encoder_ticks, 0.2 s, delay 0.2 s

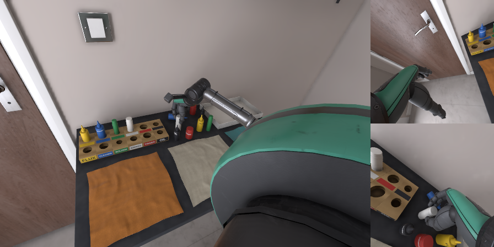R joints -3 58 15 100 43 -66 27, 472 -525 66, -1 1 -100, 91 -42 -1, 25, tips 15 27 125, 24 68 125, 6 67 125, -10 40 66, -22 39 59. L joints 73 39 -65 124 43 -98 71, 461 64 192, 0 0 -100, -100 0 0, 96, tips 15 12 123, 21 -106 124, 4 -106 125, -13 -107 122, -28 -104 102. Torso joints 258. Base. Head -50 35. Camera 104 -68 522, 45 -63 -63, -76 -64 8
2019,2702,2223,3185,2538,1292,2356,25,15,27,125,24,68,125,6,67,125,-10,40,66,-22,39,59,2879,2487,1306,3456,2540,931,2857,96,15,12,123,21,-106,124,4,-106,125,-13,-107,122,-28,-104,102,258,0,0,2048,1476,2451

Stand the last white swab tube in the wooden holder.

2019,2702,2223,3185,2538,1292,2356,6,15,31,124,24,64,126,6,64,125,-10,40,66,-21,39,59,2879,2487,1306,3456,2540,931,2857,96,15,12,123,21,-106,124,4,-106,125,-13,-107,122,-28,-104,102,258,0,0,2048,1476,2451
